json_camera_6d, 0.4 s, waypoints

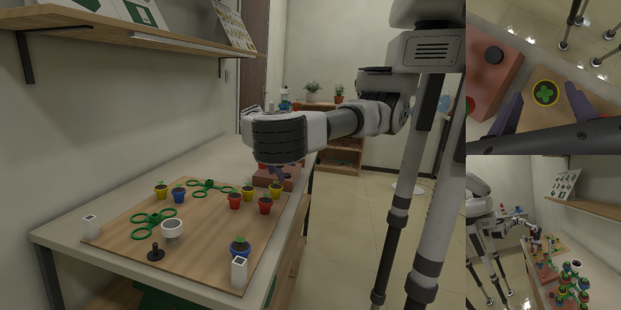R 151 66 906, 39 83 40, 31 29 -91, 62. Base. Camera 434, 1 -95 -30
{"arm": {"position": [0.151, 0.066, 0.906], "rotation": [0.864, -0.481, 0.147, 0.313, 0.287, -0.905], "gripper": 0.062}, "base": [0.000, 0.000, 0.000]}

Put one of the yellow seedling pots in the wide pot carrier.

{"arm": {"position": [0.150, 0.106, 0.918], "rotation": [0.865, -0.480, 0.148, 0.314, 0.286, -0.905], "gripper": 0.062}, "base": [0.000, 0.000, 0.000]}
